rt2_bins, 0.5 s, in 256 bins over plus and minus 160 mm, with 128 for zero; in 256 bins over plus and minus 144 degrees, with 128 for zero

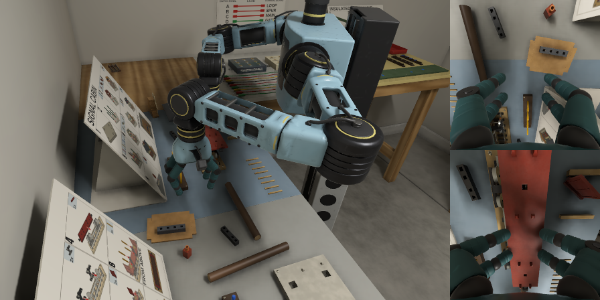R 330 107 62, 0 0 -100, -89 -45 0, 37, tips 19 -27 112, 19 27 112, -19 27 112, -19 -27 112. L 318 406 99, -1 -1 -100, 90 45 -1, 59, tips 19 37 131, 19 -38 131, -19 -38 131, -19 37 131. Base. Camera 192 947 588, 8 -81 -58, -99 -13 4

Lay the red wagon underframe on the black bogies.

0 136 132 127 128 128 128 204 128 128 128 128 128 128 128 128 128 128 128 128 128 128 128 128 128 128 120 128 128 128 128 128 128 128 128 128 128 128 128 128 128 128
